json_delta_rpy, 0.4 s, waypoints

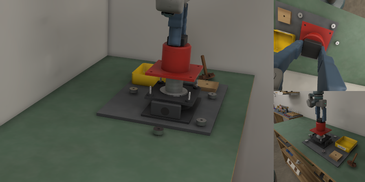R 577 128 217, 0 1 -100, -29 96 1, 47. Camera 40 1086 488, 53 -77 -36, -82 -58 4

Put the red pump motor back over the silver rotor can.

{"arm": {"position": {"x": -1.7, "y": -1.5, "z": -15.7}, "rotation": {"roll": -0.5, "pitch": 0.0, "yaw": -0.5}, "grip": 0.42}}
